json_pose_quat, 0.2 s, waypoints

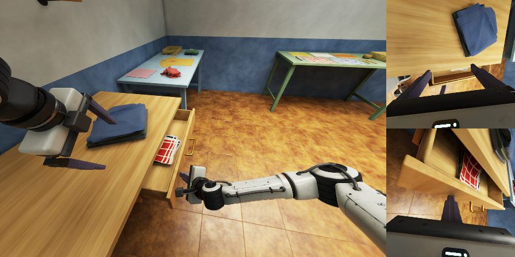R 462 48 711, 61 42 -67, 77 -14 62, 0. L 408 258 1001, 42 0 -91, 91 0 42, 128. Base. Head 0 42. Camera 153 -1 1287, 74 0 -67, 0 -100 0
{"right": {"position": [0.462, 0.048, 0.711], "rotation": [0.078, 0.640, 0.651, 0.401], "gripper": 0.000}, "left": {"position": [0.408, 0.258, 1.001], "rotation": [0.152, 0.690, 0.691, 0.155], "gripper": 0.128}, "base": [0.000, 0.000, 0.000], "head": [-0.002, 0.734]}

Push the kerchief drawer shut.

{"right": {"position": [0.467, 0.080, 0.713], "rotation": [0.071, 0.636, 0.651, 0.407]}, "left": {"position": [0.409, 0.259, 1.001], "rotation": [0.152, 0.690, 0.691, 0.154]}}
